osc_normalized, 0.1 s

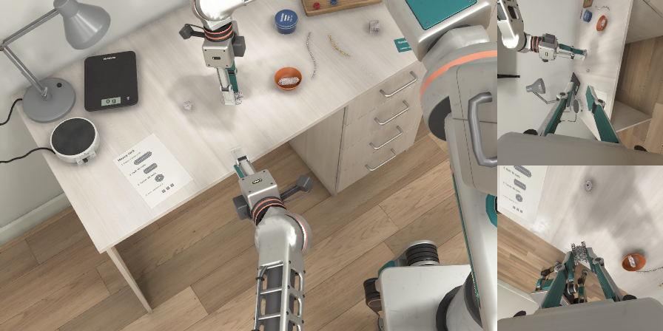R 572 -529 135, -6 19 -98, -21 -96 -18, 31. L 547 -272 243, 31 -85 -43, -14 40 -90, 30. Camera 469 386 1372, 5 -50 -87, -100 2 -6

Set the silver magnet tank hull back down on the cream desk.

[-0.006, -0.040, -0.023, -0.019, -0.024, 0.110, 0.99, 0.000, 0.000, 0.000, 0.000, 0.000, 0.000, 0.58]
